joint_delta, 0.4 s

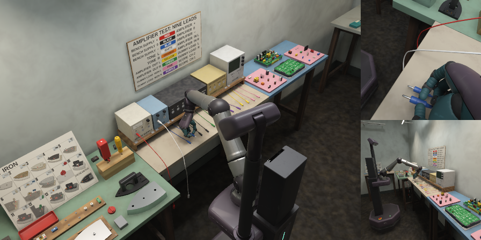R joints 21 55 2 57 21 97 -109, 548 -119 831, -33 -11 -94, -7 99 -10, 0, tips 18 35 106, 19 56 108, 7 44 67, -10 41 59, -21 41 54. Torso joints 546. Base. Camera -466 764 2113, 59 -47 -65, -66 -75 -6

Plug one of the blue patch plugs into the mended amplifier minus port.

R469386524552545518585500t500501499i500498499m500500500r500500500l500500500 B500500500
